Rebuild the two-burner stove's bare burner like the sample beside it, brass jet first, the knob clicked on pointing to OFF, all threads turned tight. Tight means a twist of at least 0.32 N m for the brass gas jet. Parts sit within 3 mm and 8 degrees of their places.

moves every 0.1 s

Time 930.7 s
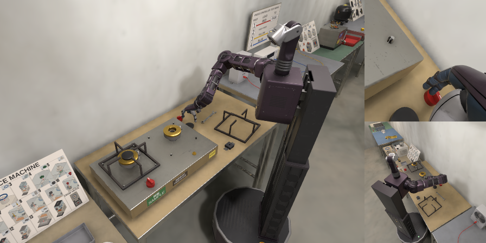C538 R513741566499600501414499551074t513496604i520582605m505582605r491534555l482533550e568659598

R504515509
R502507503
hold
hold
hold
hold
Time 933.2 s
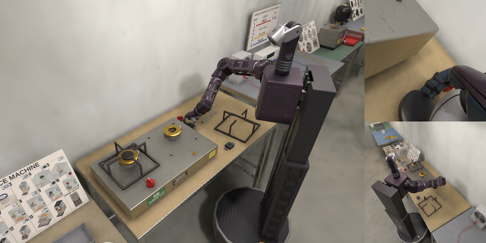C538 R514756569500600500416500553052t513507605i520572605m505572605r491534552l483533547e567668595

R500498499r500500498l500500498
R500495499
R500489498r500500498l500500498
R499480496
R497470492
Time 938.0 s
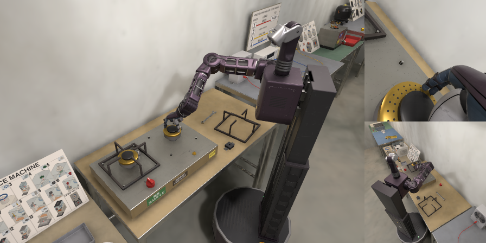C538 R488720518498600498415499553067t513501606i520579606m505583605r491534554l482533548e541645557

R501494501t500503500i500499500m500497500r500500498l500500498
R501489506500501500500t500489498i501507499m500505500r500500502l500500502
R502485514500503500500t500486498r500500502l500500503e504485511
R504486525500506500500t500492499i500492499m500488500r500500503
R506491536501509500500i500490500m500488500
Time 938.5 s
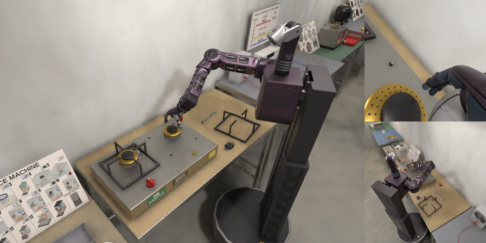C538 R489715523498600498417499556071t513495605i520579606m505579606r492534554l482533550e542640562

R507500545501511499500i500491500m500488500
R507509551501512499500i500490500m500488500e511502528
R508517553500512499500i500490500m500495500e512506528
R508520552500512500500i500490500m500494500e512509526
R508523551501512500500i500498499m500499499
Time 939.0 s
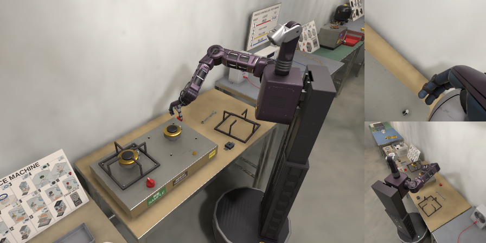C538 R492720548498600499430500572054t513495605i520562606m505563606r492534555l482533550e548641576

R507525551501512499500t500506501i500498499m500496499r500500499
R507527550501512499500t500504500m500498500r500500501
R507528549501512500500t500510499r500500501e511516516
R507529547501511500500t500509499i500499500e511517514
R506527544501510500500t500509499e512525514
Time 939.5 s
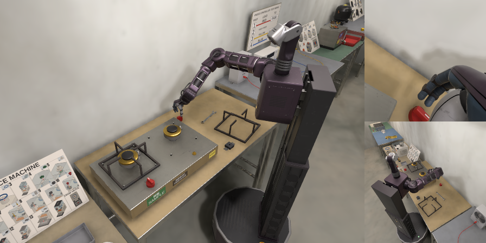C538 R496734574499600500446500584042t513505605i520560605m505560605r492534556l482533550e554650585

R506525539500509500500t500512500e512527513
R506520531500508500500t500503500i500499500m500499499r500500499
R504513520500505500500t500507500i500496500m500496499r500500498l500500499
R502507510t500505500i500500501m500501500r500500499l501500500
R501502503501501500500i500501500
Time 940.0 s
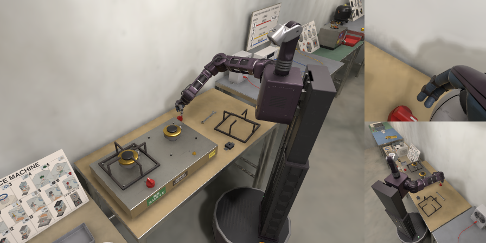C538 R498743588500600500456500590029t513516604i520558605m505558605r492534555l482533549e558658589

Rt500503500i500500499m501500500
Ri500501500m500501500r500500501
hold
Rm500501500
R500500498
R500503498500499500500
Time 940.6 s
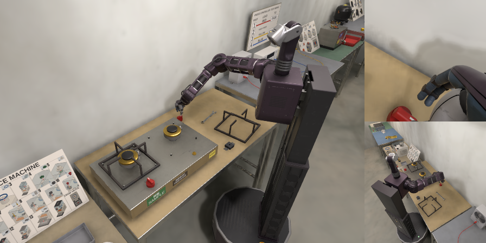C538 R498744588500600500456500590028t513519604i520560605m505560605r492534556l483533550e558659589

R500507499500498500500
R500512499e504514500
R500516499500498500500
R500517499
R500515499500498501500t500505500i500494500m500496500
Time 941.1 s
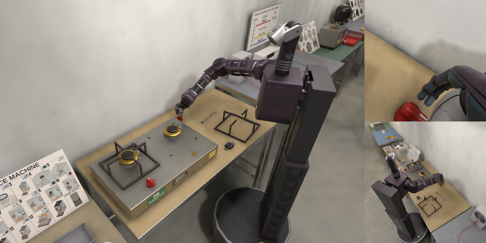C538 R498751588500600500453500589028t513519604i520560606m506560605r492534556l483533550e559665588

R501511498
R501507499i500494500m500496500
Rt499504500i500494500m500496500
Rt499504500i500494500m500496500
Rt500504500i500494500m500496500
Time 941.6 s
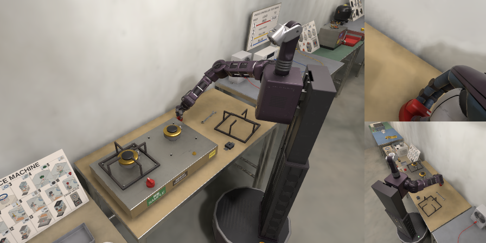C538 R498754588500600500453500588012t512526604i520550606m505553605r492534556l483533550e559667587

Rt500504500i500494499m500496500
R501500499t500501500i500498499m500496500
Rt500500499m500495500
Rt500502500i499499500m500499500
Rt501510498i499495499m500498499r500500499l500500499
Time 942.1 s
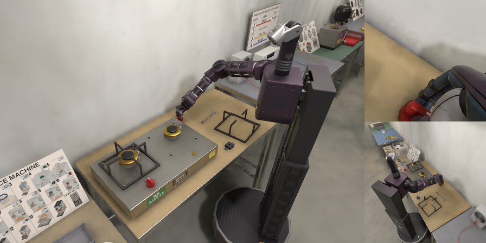C538 R498754588500600500453500588010t512526605i520548606m506549605r492534556l483533550e559667587

Rt502518494i498491497m499495497r500500497l500500498
Rt503523491i498489495m499492495
Ri497489495m499491495r500500497l500500498
R500498499i497488496l500500498
R500494499r500500498
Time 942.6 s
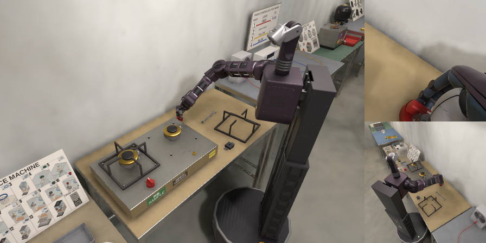C538 R498754588500600500453500588007t512529604i520547606m505549605r492533552l482533547e559667587

R501488497500499500500i498487495r500500498l501500498
R502482492500497500500
R504475484500493500500m500491496r500500498l500501498
R505467475500488500500e504475511
R507462468500484500500e504471511
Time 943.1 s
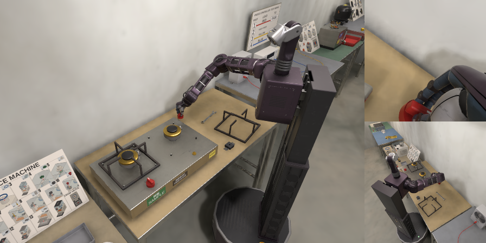C538 R499742581499600500442500582006t512529604i521546606m506549605r492533549l482534544e560660591

R508461461500480499500i497489495r500501499l500501499e503471508
R509463456500477499500e501473505
R510466452500476499500e499476501
R511471449500474499500r499501499l500501499e497480499
R511473447500473500500e495481494
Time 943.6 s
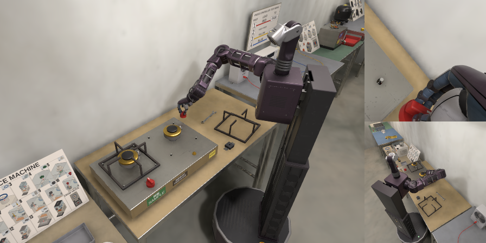C538 R503725559500600500415500552006t512529604i521546606m506549605r492535548l482535543e560647593

R512478444500471500500e493484492
R512481444500471499500e491486489
R511483443499471499500r500501499e489487486
R512488442499471500500e487489483
R512492442500470500500
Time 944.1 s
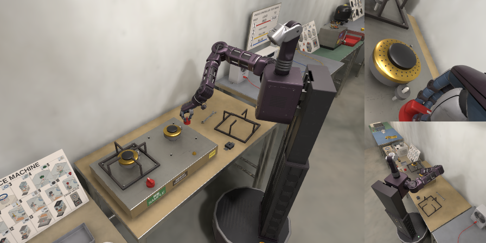C538 R509717531500600500400500504006t512529604i521546606m506549605r491536547l482536543e555640586

R512497443500470500500
R512502442500470499500
R512506442499471500500e483503471
R512509443499471500500e483505468
R512511444500471500500e486517473
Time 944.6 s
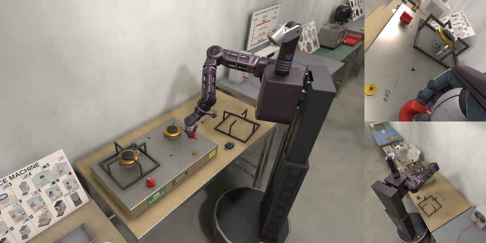C538 R514719502500600501411500454006t512529604i521546606m506549605r491536547l482536543e546641572

R511511450500474500500e489526478
R509512459499479500500e492523480
R506511473499486500500t505521492i496488495
R504510484500492500500
R502507492500496500500
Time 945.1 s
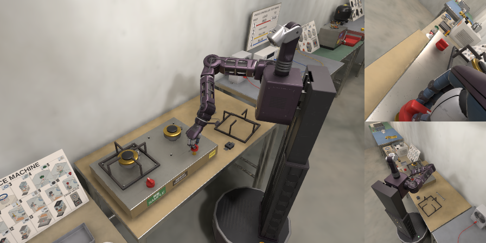C538 R517724487500600501427501432007t512529604i520547606m506549605r491536547l482536543e542649563

R501504497
hold
hold
hold
R500501500499501500500
R500502500499502500500
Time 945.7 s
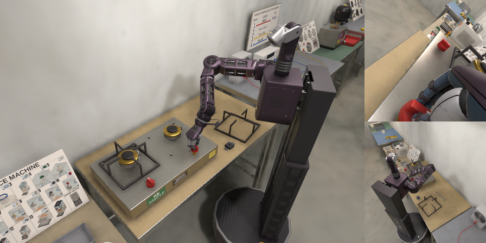C538 R517725487500600500428500431007t513528604i519547606m506549605r491536547l482536543e542650562

R500503500498504499500
R500504500497505499500
R500506500497504499500
R500508500498503500500t503521492
R500508499
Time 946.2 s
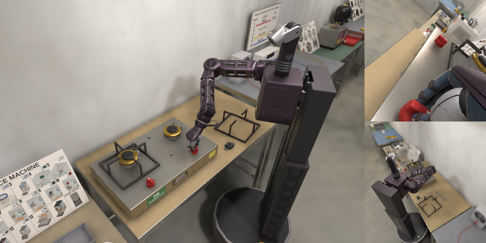C538 R517728487501600496423498436007t513528604i519547606m506549605r491536547l482536543e543655564

R500507499500501500500
hold
R501502499
hold
hold
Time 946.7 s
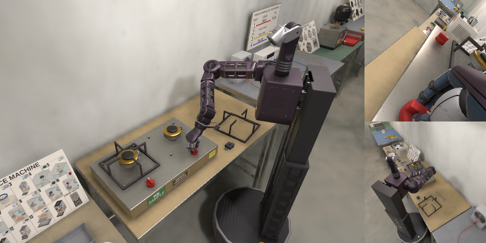C538 R517730487501600496423498437007t512528604i519547606m506549605r491536547l482536543e543657564

hold
R500501499
R500503499
R501506499
R501508500500501500500
R501509500
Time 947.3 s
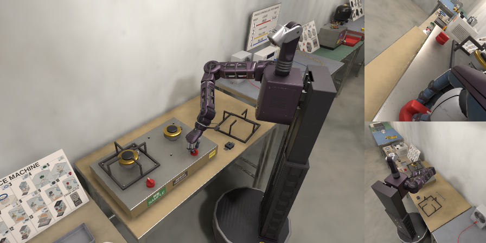C538 R517731487501600495422498437006t512529604i519547606m506548605r491536547l482536543e543658564

R500510500t502520492
R500508500
R500504500t503521491i498488495
R500500500
R500497500
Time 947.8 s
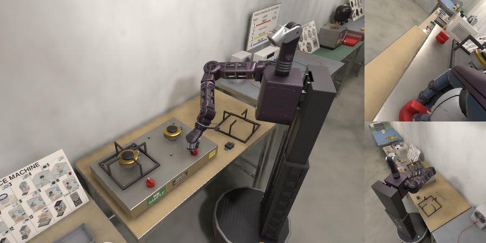C538 R517731487502600496422499437006t512529604i520547606m506549605r491536547l482536543e543659564

R500496500
R501496500
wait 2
Rt502516495i498491497m499493497
Rt500506499i499497499m500498499
Rt500499500i500501500m500501500
R500497499t500497500i500503500m500503500
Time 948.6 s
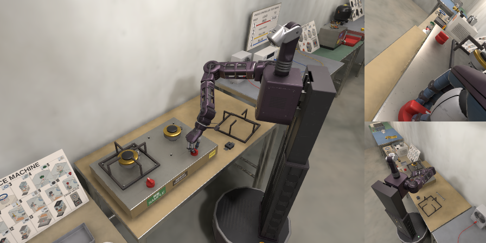C538 R517731487501600496422498437009t512527605i520548606m506550605r491536547l482536543e543658564

Rt500495499i500505499m500505499
Rt500490499i500512499m500510500r500500503l500498502
Rt500493500i500510500m500508501r500499503l501497503
Rt500496500i500506500m500504500r500498506l500499503
Rr500500504l500500502
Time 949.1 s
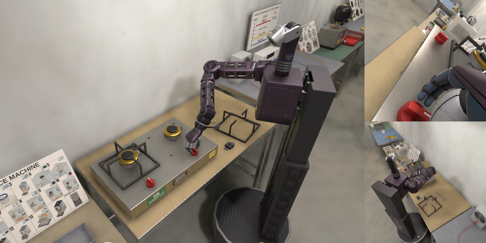C538 R517730487501600496422498437029t512518604i520560606m506559605r491534550l482533545e543658564

Rt500501500r500500503l500500501
Rr500500502l500500501
Rl500500501
Rr500500502l500500501
R501499500r500500501l500500501
R501497500l500500501
R501493499l501500501
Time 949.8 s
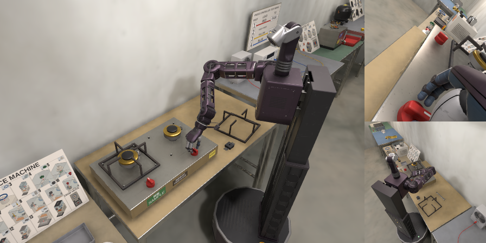C538 R517730487502600496422498437028t512519604i520560605m506559605r492534555l481533548e543657564

R501488499l501500501
R500484499l500500501e499485501
R500483499l500500501e499483501
R501485499e499485500
R501489499
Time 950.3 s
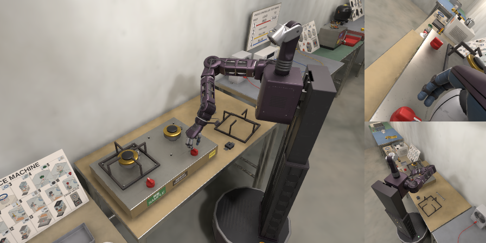C538 R517723487501600496422498437028t512519604i520560605m506559605r492534555l482533549e543651565

R500493499
hold
hold
hold
B497502500
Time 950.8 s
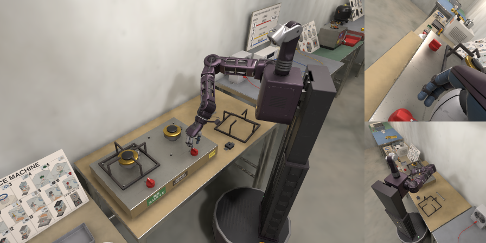C538 R517721487502600496422498437028t512519604i520560605m506559605r492534555l482533549e543650565

B487507499
B472514499
B460520498
B452524498
B449526497
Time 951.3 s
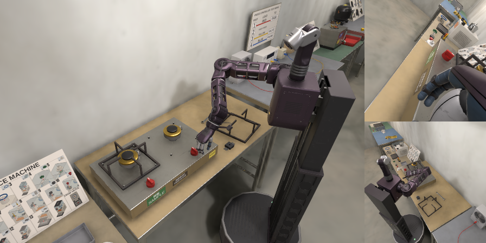C538 R532721473501600496422498438028t512519604i520560605m506559605r492534555l482533549e555650553

B451525498
B460521498
R498501502 B471515499
B486507499
hold
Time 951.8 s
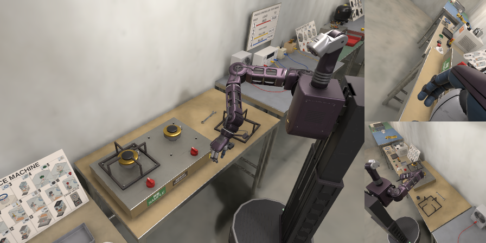C538 R545721461501600496421498438028t512519604i520560605m506559605r492534555l482533549e571650539

hold
hold
hold
hold
hold
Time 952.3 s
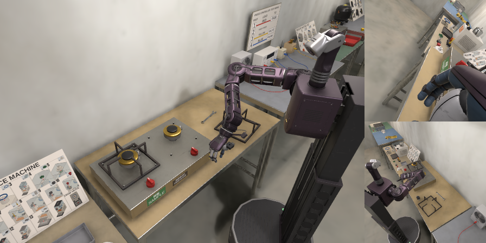C538 R544721462501600496421498438028t512519604i520560605m506559605r492534555l482533549e571650540

hold
hold
Rt502501500i500502500m499501501
Rt520510499i501513501m500508502r500500502l500500501
Rt538526490i502532496m500527503r499502521l500499510
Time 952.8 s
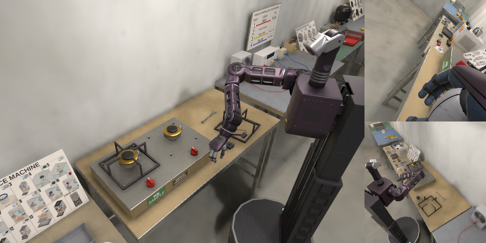C538 R544721462501600496421498438030t525524604i520568606m505564607r492534557l482533550e571650540

Rt541542477i502547484m499553492r496531544l495512531
Rt522550465i502544478m498553484r494575532l487546534
Rt498545466i501526483m498538479r495580506l482565513
Rt488528478l488552494
Rt494511490i499500499r500515491l496527486
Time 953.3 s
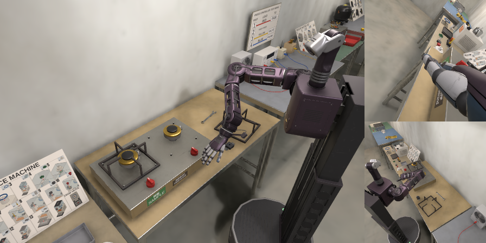C538 R544721462501600496421498438024t551585563i523617585m504626588r486615588l466596578e571650540

Rt496503498i499489507m500496503r500502498
Rt501498502i498470510m500477513r501488506l501498501
Rt502496504i498459504m500459510r502469508l504481509
Rt503495504i498465496m500456501r503459503l507466506
Rt504496503i499482494m500471496r502467496l506466498
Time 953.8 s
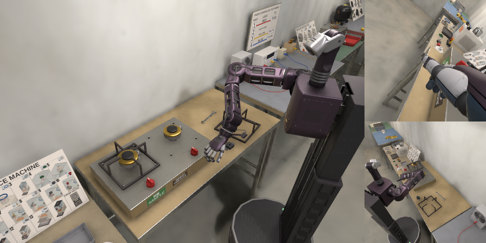C538 R544721462501600496421498438000t552582566i520575592m504586599r488585596l470580583e571650540

Rt503498501r501481493l503478494
Rt501499501i500498498m500494497
Rl501497498
R501500501
R503499506501499501500
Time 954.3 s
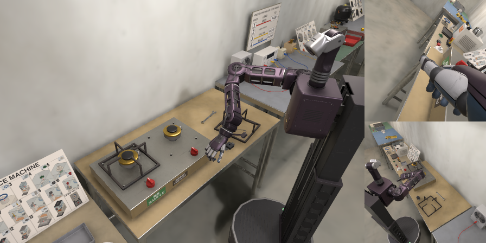C538 R544721463501600496421498438000t554580567i519568588m504571593r489566589l474558577e571650540

R505498515502499502500
R508498526503498502500
R511498537504497503500
R514498547505496504500e520489537
R516499552506496504500e524487540
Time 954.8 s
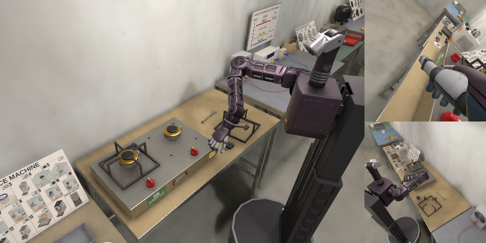C538 R549720480496600502425498434000t554580567i519568588m504571593r489566589l474558576e577647552

R517501553506496504500e529491542
R518503553505496504500e533492541
R519504553505496504500e537495539
R520505553505497503500e545501542
R522506552504497503500e554511542
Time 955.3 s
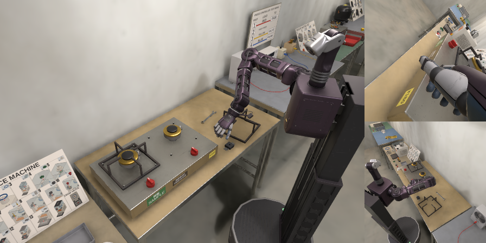C538 R558722508489599510429499430000t554580567i519568588m504571593r489566589l474558576e595644573

R524507551504497503500e561514539
R526507550504497503500e567515534
R528507548504498503500e570514527
R531508546504498503500e573511521
R534508544503497503500e572507512
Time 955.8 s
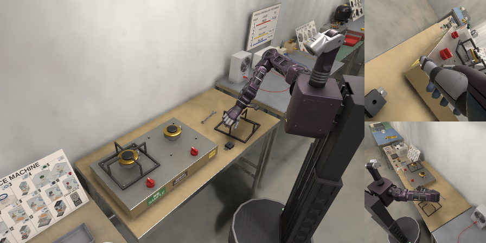C538 R572726533482597515432499426000t554580567i519568588m504571593r489566589l474558576e629651589

R537509542503497502500e573504506
R539510539504497503500e569502499
R542512536504498503500e565498494
R544512532504498503500e559494490
R544514527503497503500
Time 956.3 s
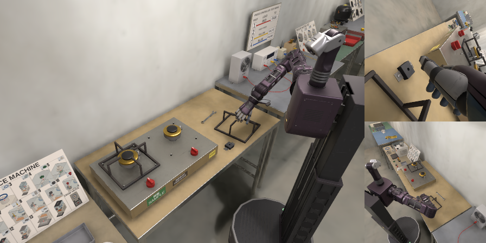C538 R593731552476595519436499423000t554580567i519568588m504571593r489566589l474558576e663652587

R540514521503497502500
R533513515503498502500
R523509509
R513506504
R505503501501499500500
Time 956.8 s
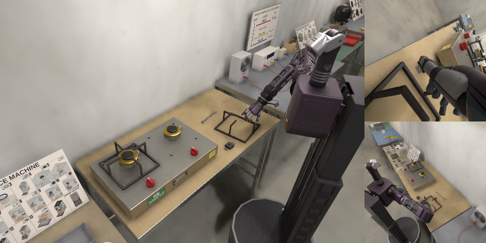C538 R607736558473594521438500422000t554580567i519568588m504571593r489566589l474558576e675647583

hold
R499500499500500500500
hold
hold
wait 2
R499500497
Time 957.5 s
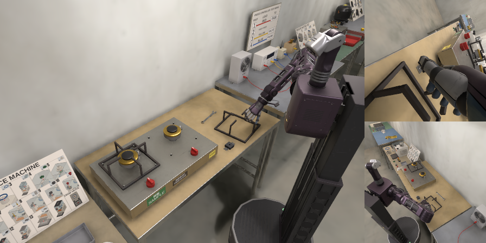C538 R607736558473594521438500422000t554580567i519568588m504571593r489566589l474558576e675647583

R498501497
hold
hold
hold
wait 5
Re486490505
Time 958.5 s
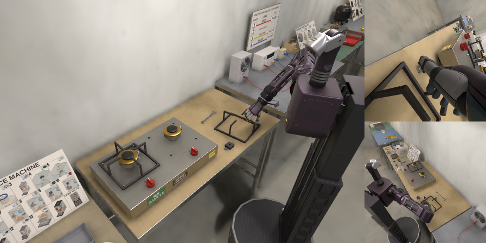C538 R606736558473594521438500422000t554580567i519568588m504571593r489566589l474558576e675647584

hold
hold
hold
hold
hold
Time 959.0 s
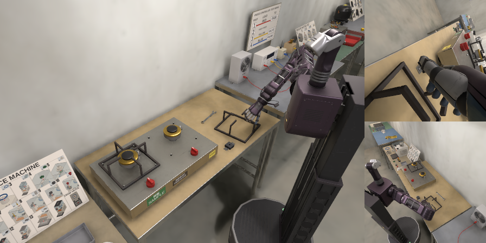C538 R606736558473594521438500422000t554580567i519568588m504571593r489566589l474558576e671645585

R499500499
hold
hold
Re487491504
hold
R500501497
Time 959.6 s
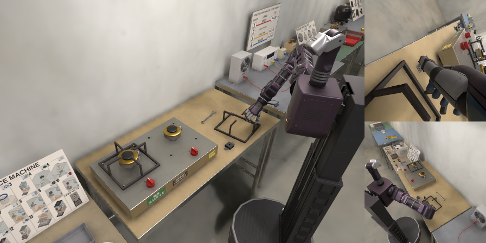C538 R606736558473594522438500422000t554580567i519568588m504571593r489566589l474558576e669644586

R499503497
R498506499
R498509500
R499513500
R498517499
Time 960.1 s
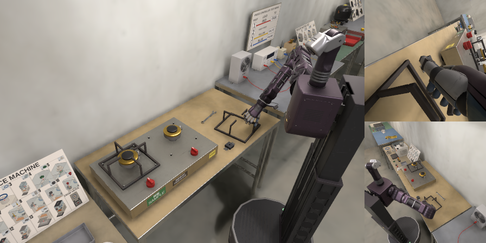C538 R606741558473594521438500422000t554580567i519568588m504571593r489566589l474558576e667646586

R498519500
R499519499
R499518499
R500516499
R499513500
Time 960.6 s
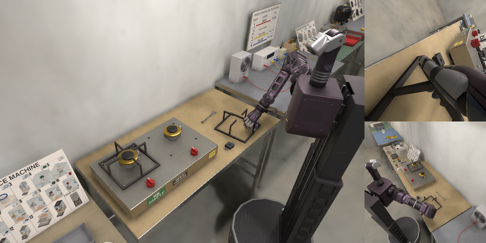C538 R607750557473594521438500421000t555580567i519568588m504571593r489566589l474558576e663653587

R498511501
R496507501
R497503500
Ri500494498m500494497r500494497l500495498
Ri499489494m500488494r501489493l501491494
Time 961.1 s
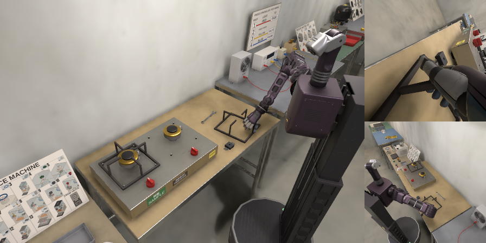C538 R606752557473594521438499421000t555580567i519564587m504567591r489562587l474555575e661655588

Ri499489494m500488493r501489493l501491494
Ri500491493m500489492r500490492
Ri500492492m500491492r500491492l500502502
Ri500493492m500492491r500492491
Ri500494492m500493491r500494491
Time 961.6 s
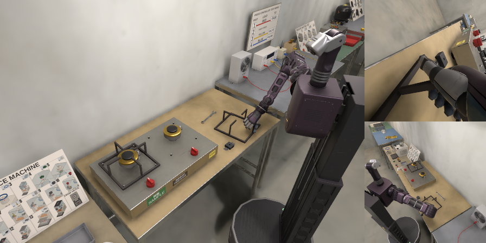C538 R606752557473594521438499421000t555579567i519550574m504550578r490546573l475552574e661655588

Ri500495491m501495491r500495491
Ri500495491m501494490r500495490
Ri500495491m500495490r500496492
Ri500495491m500495490r500501501
Ri500500501m499500500r500501500l500498499
